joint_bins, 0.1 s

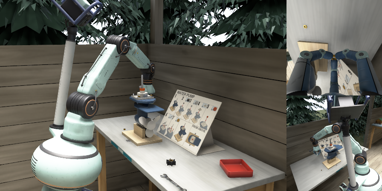R joints -28 25 87 -7 59 59, 461 246 867, -1 -1 -100, 89 -46 0, 8, tips 0 -12 132, 10 6 132, -10 5 132. Torso joints 140. Base. Camera -430 -1376 1313, 46 87 -20, 88 -47 0

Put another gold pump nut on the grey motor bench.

128 137 129 127 118 130 0 128 128 128 128 128 128 128 128 128 128 128 128 128
